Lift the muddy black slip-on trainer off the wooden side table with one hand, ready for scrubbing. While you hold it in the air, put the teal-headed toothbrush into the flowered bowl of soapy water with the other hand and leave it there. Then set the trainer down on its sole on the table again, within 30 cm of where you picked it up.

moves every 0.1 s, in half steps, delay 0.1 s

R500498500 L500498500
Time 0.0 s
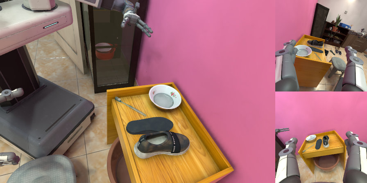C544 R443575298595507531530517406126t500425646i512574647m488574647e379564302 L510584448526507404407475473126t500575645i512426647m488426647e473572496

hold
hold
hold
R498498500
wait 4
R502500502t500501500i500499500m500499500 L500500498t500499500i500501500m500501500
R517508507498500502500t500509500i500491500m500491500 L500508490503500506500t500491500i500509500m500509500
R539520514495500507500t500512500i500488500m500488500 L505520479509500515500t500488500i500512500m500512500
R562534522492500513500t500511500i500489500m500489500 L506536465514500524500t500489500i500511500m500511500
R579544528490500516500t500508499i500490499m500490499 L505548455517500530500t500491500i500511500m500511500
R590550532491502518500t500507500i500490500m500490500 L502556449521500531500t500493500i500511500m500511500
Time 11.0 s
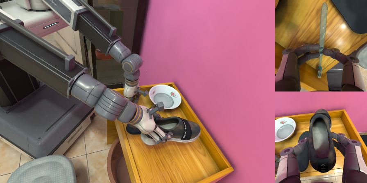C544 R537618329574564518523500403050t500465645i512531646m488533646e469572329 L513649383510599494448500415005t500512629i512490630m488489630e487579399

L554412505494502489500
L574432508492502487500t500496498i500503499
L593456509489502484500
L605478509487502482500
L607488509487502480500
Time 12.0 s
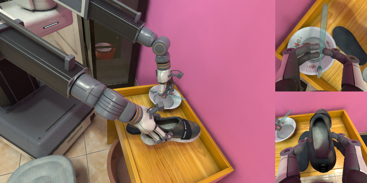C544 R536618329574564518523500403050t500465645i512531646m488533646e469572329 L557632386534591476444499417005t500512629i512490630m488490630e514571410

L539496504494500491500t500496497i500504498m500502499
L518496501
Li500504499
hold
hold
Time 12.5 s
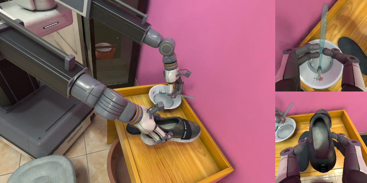C544 R537618329575564518523500403050t500465645i512531646m488533646e469572329 L565632387539588473444500417005t500512629i512490630m488490630e518573411

L498498500
hold
L498498498
hold
hold
hold
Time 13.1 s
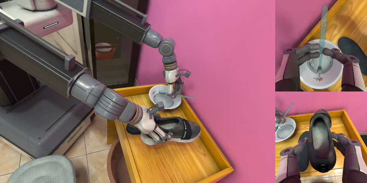C544 R536618329575564518523500403050t500465645i512531646m488533646e469572329 L565632387539588473444500417005t500512629i512490631m488490630e517573411

L498514500
L498532500
L500544498
L500546498
L498538498
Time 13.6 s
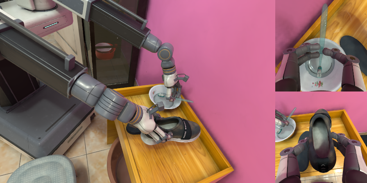C544 R536618329574564518523500403050t500465645i512531646m488533646e469572329 L565641386539588473444500417005t500512629i512490631m488490630e518580411

L498528500t500496498i500503499
L498512500t500499500i500501500m500501500
Lt500501500i500499500m500499500
Lt500502500i500498500m500498500
Lt500504500i500496500m500496500
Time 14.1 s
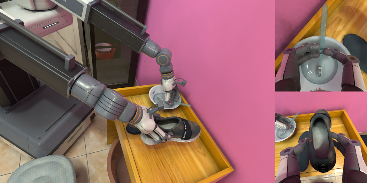C544 R536618329575564518523500403050t500465645i512531646m488533646e469572329 L565645386539588473444500417007t500513629i512489631m488489630e518583411

Lt500505500i500495500m500495500
Lt500507500i500492500m500493500
Lt500505500m500494501
hold
hold
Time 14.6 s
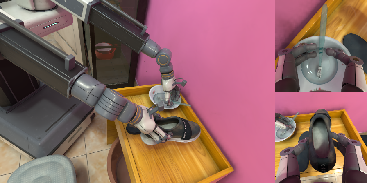C544 R536618329574564518523500403050t500465645i512531646m488533646e469572329 L565645386539588473444500417022t500520629i512481631m488481630e518583411

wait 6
L500496500
hold
hold
hold
R494518499 L496474503499498496500
R489542498 L493450505497496492500t500504500i500496500m500496500
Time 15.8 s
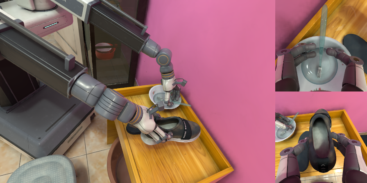C544 R536618329575564518523500403050t500465645i512531646m488533646e469572329 L565645386539588473444500417023t500521629i512480631m488481631e518583411

R483570497 L479424509492492487500t500512501i500488500m500488500
R481582497 L464414516489488482500t500516506i500480510m500480510
R484582499 L439418524486486474500t500518513i500484512m500484512
R489568498 L422430531485484470500t500513513
R494548499 L418444534485484472500i500496506m500496506
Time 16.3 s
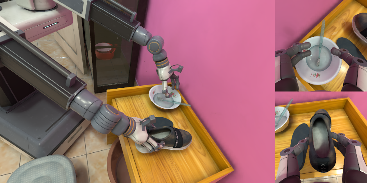C544 R533638328575564518523500403050t500465645i512531646m488533646e467590328 L556626390555578470452501412059t500538638i512462641m488462640e495571418

R498530498 L428452528488484476500i500496504m500496504
R498514500 L447464521491488481500t500502502
L462474514494492487500t500501500i500498501
L481486507t500500499
Lt500499499
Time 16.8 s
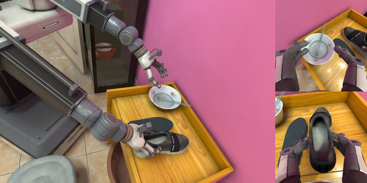C544 R533644328575564518523500403050t500465645i512531646m488533646e467594328 L542616396570565471461500408070t500544645i512457645m488457645e477569423

Lt500501500
Lt500501501
Rt500517496i500487497m500488498
Rt500506499i500496499m500496500
R500500502t500499500i500501500m500501500
Rt500498500i500502500m500502500
Rt500497500i500503500m500503500
Rt500497500i500504500m500504500
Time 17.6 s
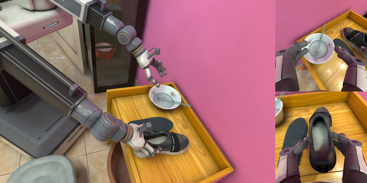C544 R533644328575564517523500403055t500462645i512534646m488535646e467594328 L542616396571564471461500408070t500544645i512457645m488457645e476569423

Rt500488500i500515500m500512500
Rt500487500i500516500m500512500 L498496502
Rt500492500i500511500
Ri500504500m500504500
R498492500t500498500i500503500m500504500 L500498500498500500500
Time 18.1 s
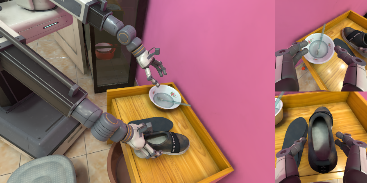C544 R533644328575564518523500403081t500450645i512548647m488547647e467594328 L542616396571565471461500408070t500544645i512457645m488457645e476569423

R494476499t500489500i500511500m500512500
R487454496i500514500m500515500
R479426495t500490500 L498496500
R475404494t500493500
R475392494
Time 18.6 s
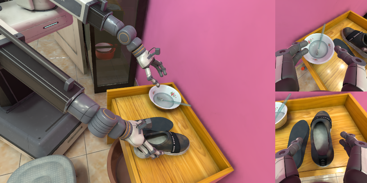C544 R530633327575564518523500403105t500439645i512561647m488562647e463582328 L542616396570564470461500408070t500544645i512457645m488457645e476569423

R479390495
R486400498
R489414498
R491436497
R494454499
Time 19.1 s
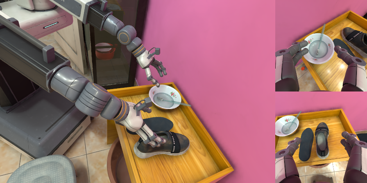C544 R526609326575564517523500403110t500436645i512562647m488563647e459563328 L542616396570564470461500408070t500544645i512457645m488457645e476569423

R496476501
hold
hold
hold
hold
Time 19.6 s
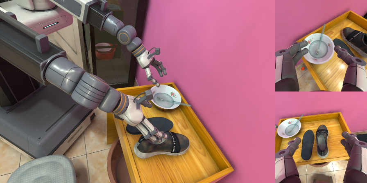C544 R525605326575564518523500403110t500435645i512562647m488563647e458561328 L542616396570564470461500408070t500544645i512457645m488457645e476569423

hold
hold
hold
hold
hold
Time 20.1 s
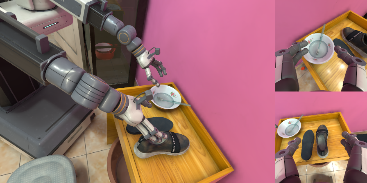C544 R525605326575564518523500403110t500435645i512562647m488563647e458561328 L542616396570564470461500408070t500544645i512457645m488457645e476569423

done
